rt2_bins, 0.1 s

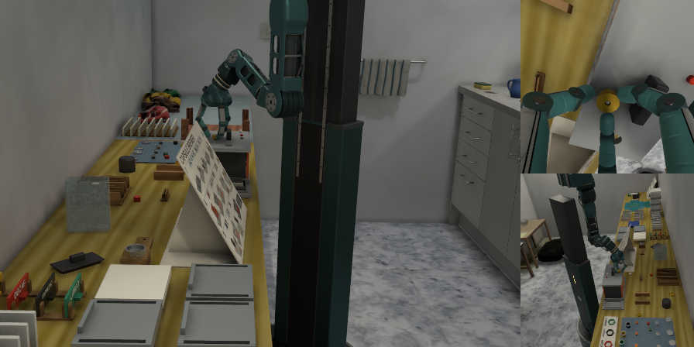R 56 -288 180, 0 -1 -100, -58 81 0, 32, tips 0 -26 152, 19 11 151, -22 13 152. Base. Camera 1470 1143 620, -72 -63 -27, -66 75 3

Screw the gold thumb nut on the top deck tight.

0 128 128 128 129 128 134 188 128 128 128 128 128 128 128 128 128 128 128 128
